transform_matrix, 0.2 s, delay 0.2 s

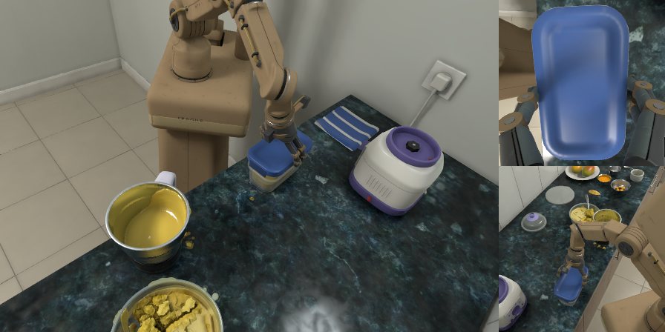R 317 256 95, -26 23 -94, 65 76 0, 91, tips 0 -53 123, 10 53 124, -10 52 123. Camera 848 130 614, -66 7 -75, -3 99 13
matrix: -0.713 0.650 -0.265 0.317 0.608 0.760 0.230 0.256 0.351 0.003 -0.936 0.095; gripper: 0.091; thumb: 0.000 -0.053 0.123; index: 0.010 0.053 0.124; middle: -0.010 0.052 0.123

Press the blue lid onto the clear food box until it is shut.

matrix: -0.718 0.643 -0.266 0.317 0.602 0.766 0.227 0.257 0.350 0.003 -0.937 0.090; gripper: 0.077; thumb: 0.000 -0.021 0.123; index: 0.010 0.026 0.125; middle: -0.010 0.023 0.124
